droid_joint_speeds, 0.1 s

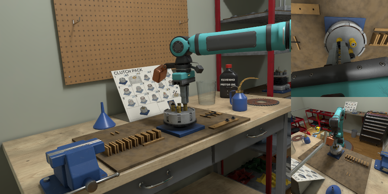R joints -17 3 88 0 89 7, 663 186 141, 0 1 -100, -17 99 1, 8. Camera 3 968 361, 75 -64 -19, -66 -75 -8

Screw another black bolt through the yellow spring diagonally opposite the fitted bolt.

[-0.02, -0.03, 0.03, -0.03, -0.05, 2.07, 1.00]
